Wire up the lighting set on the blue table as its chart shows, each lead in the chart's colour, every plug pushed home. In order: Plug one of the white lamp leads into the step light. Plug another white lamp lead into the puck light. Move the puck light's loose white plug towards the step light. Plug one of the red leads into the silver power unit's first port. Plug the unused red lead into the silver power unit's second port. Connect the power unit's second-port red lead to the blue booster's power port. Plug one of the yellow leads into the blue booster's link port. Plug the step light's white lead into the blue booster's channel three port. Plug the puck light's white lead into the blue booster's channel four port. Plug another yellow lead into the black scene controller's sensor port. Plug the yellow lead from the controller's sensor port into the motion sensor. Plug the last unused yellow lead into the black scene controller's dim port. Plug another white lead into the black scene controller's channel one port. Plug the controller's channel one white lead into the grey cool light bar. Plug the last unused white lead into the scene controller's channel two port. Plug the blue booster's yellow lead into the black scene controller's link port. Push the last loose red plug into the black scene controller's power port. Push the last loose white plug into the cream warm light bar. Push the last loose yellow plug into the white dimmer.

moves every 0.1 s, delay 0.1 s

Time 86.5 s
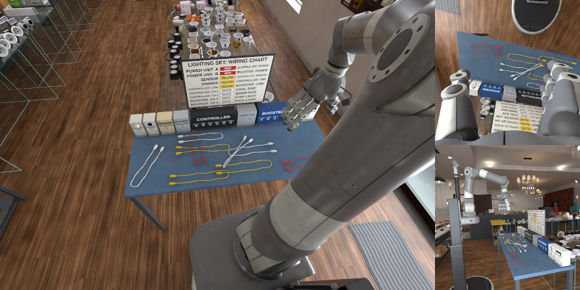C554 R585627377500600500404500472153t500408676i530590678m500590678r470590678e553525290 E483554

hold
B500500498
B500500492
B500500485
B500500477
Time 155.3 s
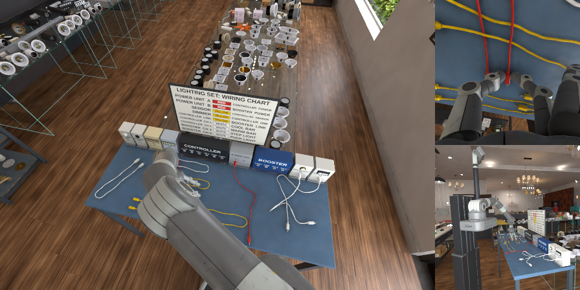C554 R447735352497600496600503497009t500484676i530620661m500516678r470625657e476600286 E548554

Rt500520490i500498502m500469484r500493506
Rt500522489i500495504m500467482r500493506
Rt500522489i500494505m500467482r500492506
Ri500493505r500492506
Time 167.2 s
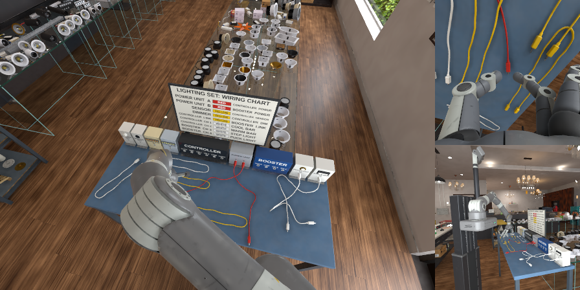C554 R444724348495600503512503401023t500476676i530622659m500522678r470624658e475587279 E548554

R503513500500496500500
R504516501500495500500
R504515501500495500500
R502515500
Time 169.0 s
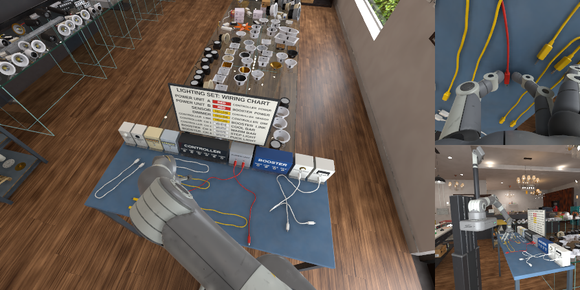C554 R446736348495600502519503402012t500482676i530621660m500517678r470624658e475596283 E548554

Rt500503500m500501500
Rt500509496i500502498m500487495r500499501
Rt500517492i500498501m500475488r500495504
Rt500523488i500494505m500465481r500491507
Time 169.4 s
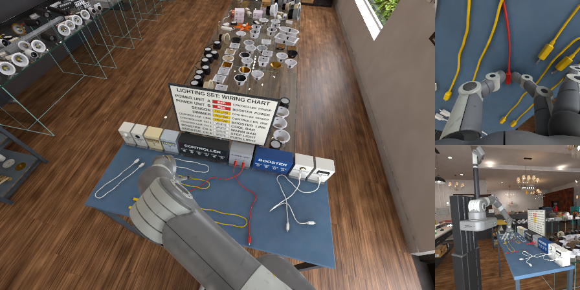C554 R446736349495600503519504402007t500485676i530621661m500515677r470624658e475596282 E548554

Ri500493505m500467482r500492507
Ri500494505r500492506
Ri500494505r500492506
Ri500494504r500492505
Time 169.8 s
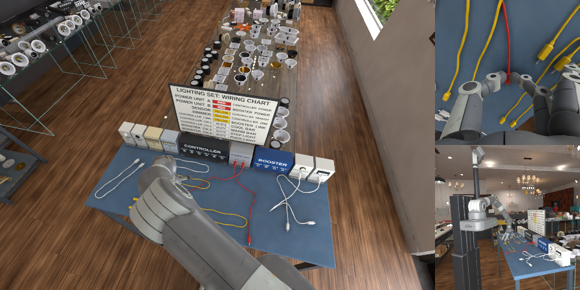C554 R446736348496600502519503402005t500486675i530614666m500514677r470614666e475596283 E548554

R500500500r500492505
R500495500i500494504r500493504
R500487501r500493504
R503475499501501501500
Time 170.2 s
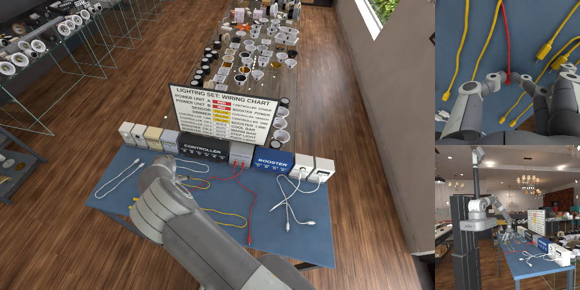C554 R446734348496600502519503402005t500486675i530607671m500514677r470604672e475594282 E548554

R509466497499504500500r500495502
R520467495497510500500
R532474493495515499500r500496501
R544483490493521499500r500496502
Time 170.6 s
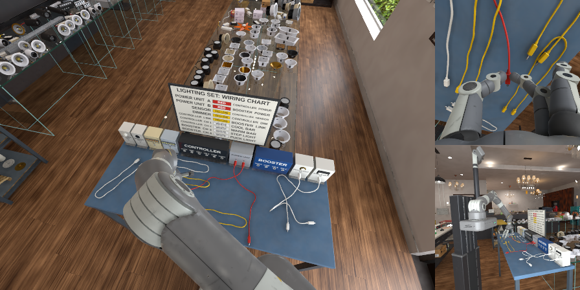C554 R452721346495600500508500400005t500486675i530604673m500514677r470598675e479581280 E548554

R552491488492525501500
R557494487491526502500e528479517
R557495488491527502500e531481518
R557496490491527503500
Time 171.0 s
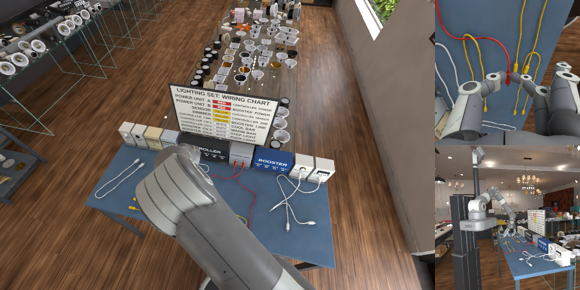C554 R476717341492599491470489405005t500486675i530604673m500514677r470595676e490571285 E548554

R558497491491526504500
R559498495492526504500
R559499497493526505500
R559500498493527506500
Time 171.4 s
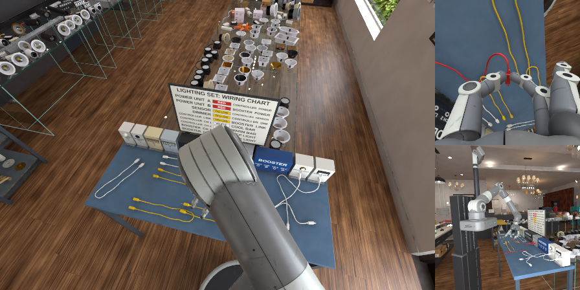C554 R501715337480597485436475427005t500486675i530604673m500514677r470595677e508566295 E548554

R559500499494527507500
R558501501495526507500
R556502504496526507500
R550505513497526508500
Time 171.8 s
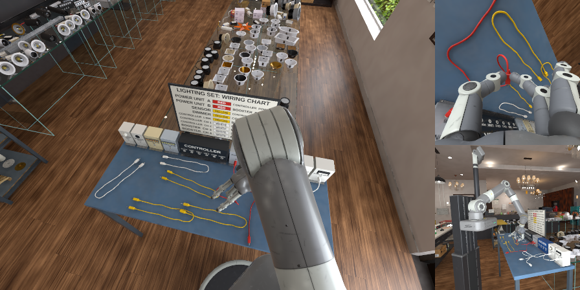C554 R527715338464593489416463462005t500486675i530604673m500514677r470595677e530566304 E548554

R544507523498527509500
R539510533499527508500
R533512540500525508500
R527515538501522507500
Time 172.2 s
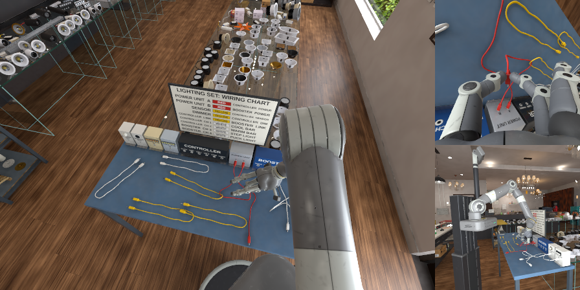C554 R545719350451587504413451499005t500486675i530604673m500514677r470595677e550574311 E548554

R522516532501518505500e524523510
R513513521501511503500e514518507
R506509512501506502500e508512504
R502505505
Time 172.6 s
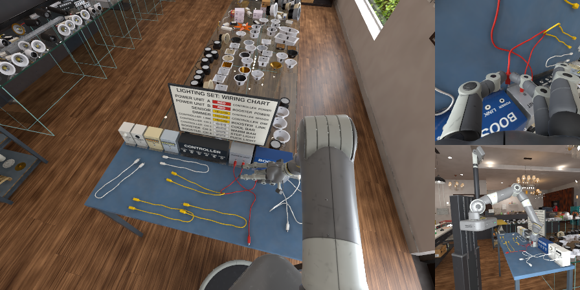C554 R554725362447583516419444519005t500486675i530604673m500514677r470595677e558583314 E548554

hold
R499500500501500499500
hold
hold
